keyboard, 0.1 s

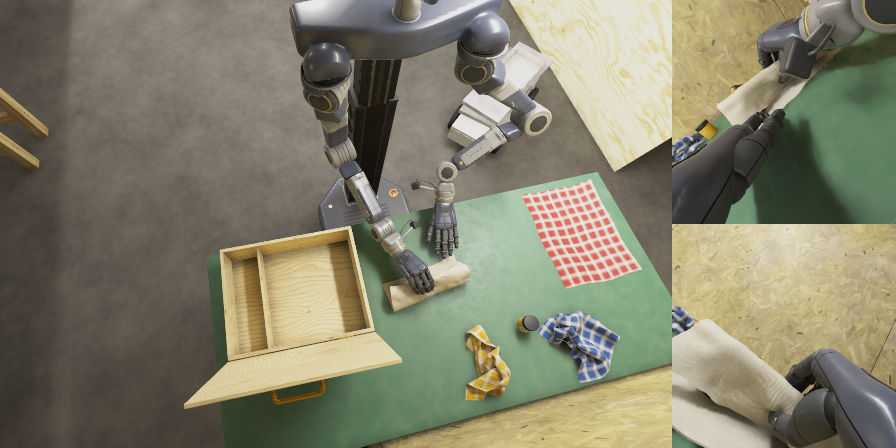R 295 1168 270, 46 61 -64, 30 -79 -54, 10, tips 17 33 124, 21 60 125, 4 57 125, -13 54 122, -28 58 109. L 355 1231 474, 0 96 -27, -1 27 96, 30, tips 55 -103 75, 27 -143 97, 4 -153 102, -18 -145 97, -40 -123 85. Base. Camera 2060, 0 92 39, 100 0 0

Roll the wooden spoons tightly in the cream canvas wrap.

R> a1 f1 w1 x10 L> s3
